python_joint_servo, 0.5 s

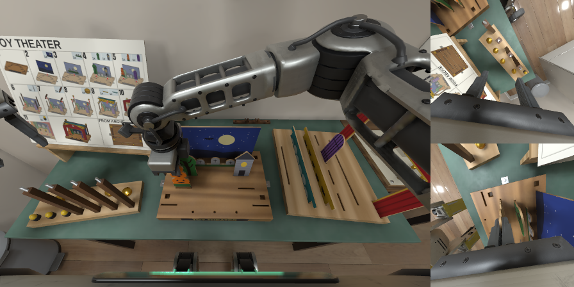R joints 92 -5 -102 94 -88 78 9, 320 104 151, 0 0 -100, 100 -1 0, 3. L joints 122 93 -104 128 -80 105 -99, 290 375 283, 0 0 -100, -71 71 0, 60. Torso joints 421. Base. Head 0 52. Camera 115 0 527, 61 0 -79, 0 -100 0
right.servo_j([1.611, -0.090, -1.786, 1.643, -1.543, 1.354, 0.160])
right.gripper.move(0.003)
left.servo_j([2.137, 1.630, -1.821, 2.228, -1.400, 1.840, -1.729])
left.gripper.move(0.060)
torso.move(0.421)
base.move(0.000, 0.000, 0.000)
head.move(0.001, 0.909)

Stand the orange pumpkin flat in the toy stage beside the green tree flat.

right.servo_j([1.586, -0.095, -1.810, 1.633, -1.566, 1.333, 0.152])
right.gripper.move(0.000)
head.move(0.001, 0.908)
